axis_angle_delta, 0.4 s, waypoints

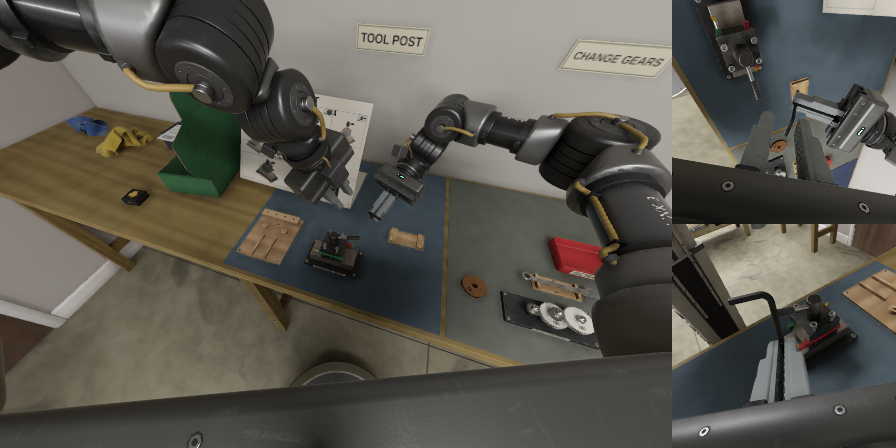R 474 -126 147, -56 65 -51, 73 68 6, 4. L 441 -41 249, 18 -40 -90, 65 -63 42, 22. Base. Head -4 51. Camera 126 -6 559, 62 -5 -78, -8 -100 0

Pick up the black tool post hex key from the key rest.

right position: -0.7 1.7 0.9; rotation: -0.16 0.89 -0.43 11.6; gripper: 0.0
left position: -0.4 -2.9 -0.9; rotation: 0.28 -0.40 -0.87 4.7
base: 0.0 0.0 0.0
